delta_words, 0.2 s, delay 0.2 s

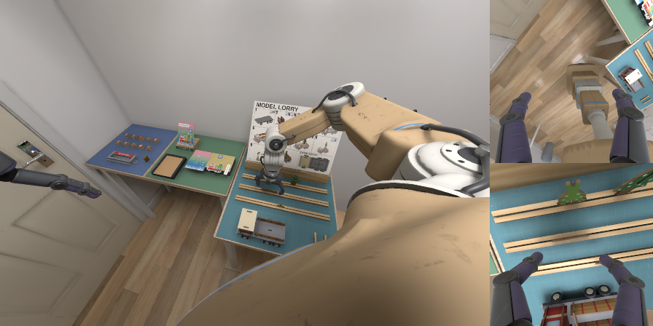R 113 640 415, 5 99 10, 90 0 -44, 91, tips 0 -54 146, 0 54 147. L -343 262 117, 0 100 0, 81 0 59, 126, tips 0 75 146, 0 -74 147. Base. Head -36 48. Camera 1568, 0 75 67, 100 0 0

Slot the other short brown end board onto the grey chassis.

R right 8 down 22 away 24 tipaway 2 ccw 12 open 1t500500500i500501500 L right 0 tipaway 0 B500500500 E500500
